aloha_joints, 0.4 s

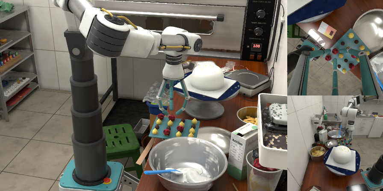R joints 71 57 -94 110 -107 75 -43, 409 -214 913, 0 0 -100, 15 -99 0, 34, tips 0 -24 200, 20 12 199, -20 12 200. Torso joints 497. Base. Camera 474 -1476 1628, -12 88 -46, 99 13 -1
[1.241, 0.999, -1.645, 1.914, -1.868, 1.308, -0.755, 0.19, 0.000, -0.024, 0.200, 0.020, 0.012, 0.199, -0.020, 0.012, 0.200, 0.497, 0.000, 0.000, 0.000]

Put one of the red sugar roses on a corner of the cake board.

[1.207, 0.985, -1.657, 1.884, -1.897, 1.271, -0.759, 0.20, 0.000, -0.024, 0.200, 0.020, 0.012, 0.199, -0.021, 0.012, 0.200, 0.497, 0.000, 0.000, 0.000]
